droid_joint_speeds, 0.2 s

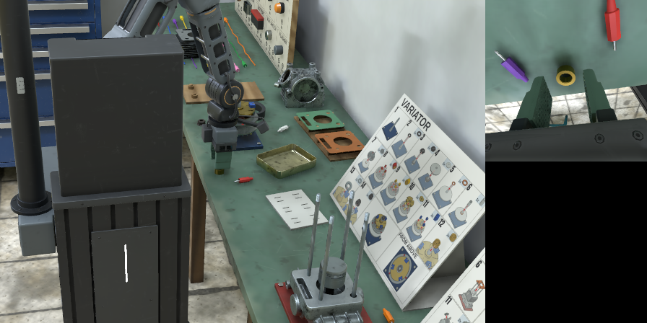R joints 71 25 138 0 18 -159, 160 -282 39, 0 1 -100, -100 2 0, 40. Torso joints 483. Base. Camera -1361 121 946, 83 -25 -50, -26 -96 6

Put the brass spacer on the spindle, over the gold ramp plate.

[0.00, 0.23, -0.05, 0.00, -0.19, 0.00, 0.57, 0.000, 0.000, 0.000, 0.00]
